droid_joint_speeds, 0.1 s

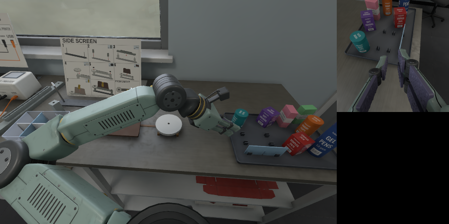R joints -68 89 67 140 65 54 9, 542 -191 154, 11 -78 -62, -99 -14 0, 19. Torso joints 556. Base. Head 0 44. Camera 238 0 509, 72 0 -69, 0 -100 0

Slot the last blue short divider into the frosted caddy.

[0.79, 0.17, 0.23, -0.28, 0.14, -0.17, -0.02, 0.84, -0.001, 0.000, 0.000, 0.00, 0.00, 0.00]
